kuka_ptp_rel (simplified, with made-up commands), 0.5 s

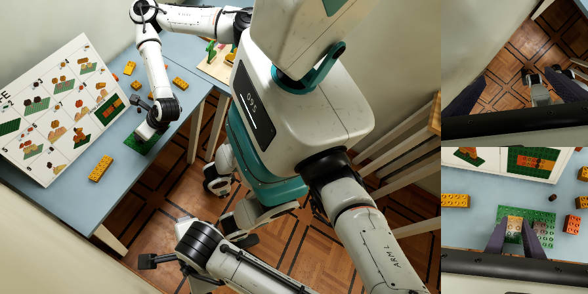R joints 75 39 -104 125 -130 98 -39, 384 -216 62, 28 -34 -90, -76 -65 0, 30. L joints -30 130 31 126 116 -66 52, 355 261 235, 0 0 -100, 0 -100 0, 128. Torso joints 391. Base. Camera 412 307 927, -29 -40 -87, -93 33 16

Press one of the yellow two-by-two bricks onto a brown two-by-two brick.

R: PTP_REL {A1 -1.22, A2 -0.10, A3 -0.85, A4 -1.46, A5 -1.35, A6 -1.70, A7 -0.25}
R: GRIP(20.5)
L: PTP_REL {A1 -0.07, A2 0.04, A3 0.02, A4 -0.07, A5 0.01, A6 0.01, A7 -0.03}
